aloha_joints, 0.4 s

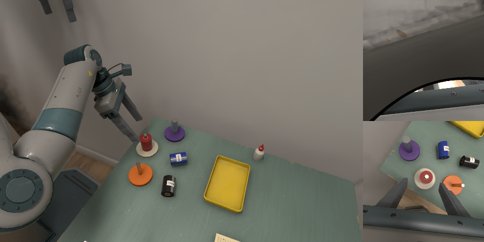R joints -26 43 -2 138 14 -99 86, 309 -454 911, 20 -32 -92, -85 -53 0, 82. L joints 134 -8 -140 119 129 -29 82, 442 -23 1147, 0 0 -100, 0 -100 0, 128. Torso joints 900. Camera -24 -827 1426, 61 36 -71, 53 -85 2
[2.342, -0.147, -2.447, 2.077, 2.245, -0.509, 1.436, 1.00, -0.462, 0.752, -0.038, 2.403, 0.248, -1.726, 1.506, 0.64, 0.900]

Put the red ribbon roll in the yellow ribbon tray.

[2.342, -0.147, -2.447, 2.077, 2.245, -0.509, 1.435, 1.00, -0.470, 0.731, -0.055, 2.208, 0.215, -1.541, 1.486, 0.64, 0.900]
